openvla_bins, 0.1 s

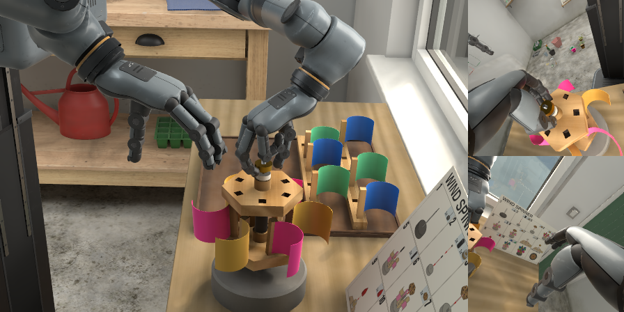R -77 -6 937, 19 90 40, 94 -4 -35, 96, tips 17 -13 122, 29 106 123, 6 107 125, -18 107 121. L 50 11 1180, -5 89 46, 90 -16 41, 32, tips 16 -21 123, 26 -70 125, 6 -69 125, -13 -41 59. Base. Camera 812, 2 -88 -47

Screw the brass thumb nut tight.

128 128 128 128 128 128 255 128 128 128 128 128 128 128 128 128 128 128 128 128 128 128 130 89 107 102 128 127 128 128 128 128 128 128 128 128 128 129 128 128 128
